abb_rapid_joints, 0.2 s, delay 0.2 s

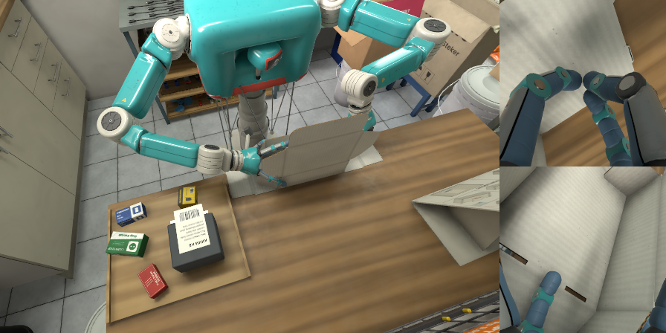R joints 56 53 -58 103 119 -39 35, 463 -60 849, 3 90 -44, 100 -4 0, 126, tips 0 -85 116, 92 0 111, 0 79 120, -37 0 124. L joints 79 55 -70 115 68 -98 -1, 472 234 844, 27 25 -93, -27 95 17, 90, tips 0 10 123, 10 0 123, 0 -93 110, -10 0 123. Torso joints 334. Base. Camera 840 -234 1488, -51 12 -85, 29 96 -4
T_ROB_R: MoveAbsJ [56.3,53.4,-57.7,102.7,119.2,-38.9,34.6], vmax, fine, tool0;
T_ROB_R: g_MoveTo 126.1;
T_ROB_R: Set_thumb [0.0,-85.5,116.2];
T_ROB_R: Set_index [92.4,0.0,111.4];
T_ROB_R: Set_middle [0.0,78.8,119.9];
T_ROB_R: Set_ring [-37.0,0.0,123.7];
T_ROB_L: MoveAbsJ [78.5,55.2,-69.7,115.2,68.4,-98.0,-0.8], vmax, fine, tool0;
T_ROB_L: g_MoveTo 89.8;
T_ROB_L: Set_thumb [0.0,9.9,123.1];
T_ROB_L: Set_index [10.4,0.0,123.5];
T_ROB_L: Set_middle [0.0,-93.3,110.1];
T_ROB_L: Set_ring [-10.0,0.0,123.2];
Set_torso [333.6];
Set_base [0.0,0.0,0.0];

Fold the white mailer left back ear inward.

T_ROB_R: MoveAbsJ [55.8,53.0,-57.9,102.4,119.0,-38.5,34.1], vmax, fine, tool0;
T_ROB_R: Set_thumb [0.0,-81.9,118.4];
T_ROB_R: Set_index [92.7,0.0,111.2];
T_ROB_R: Set_middle [0.0,75.5,121.6];
T_ROB_R: Set_ring [-51.6,0.0,123.8];
T_ROB_L: MoveAbsJ [81.2,47.2,-70.3,105.1,67.8,-98.3,-2.9], vmax, fine, tool0;
T_ROB_L: g_MoveTo 95.3;
T_ROB_L: Set_thumb [0.0,9.8,122.7];
T_ROB_L: Set_index [10.3,0.0,123.5];
T_ROB_L: Set_middle [0.0,-101.4,102.8];
T_ROB_L: Set_ring [-10.4,0.0,123.0];
Set_base [-0.1,0.0,0.0];
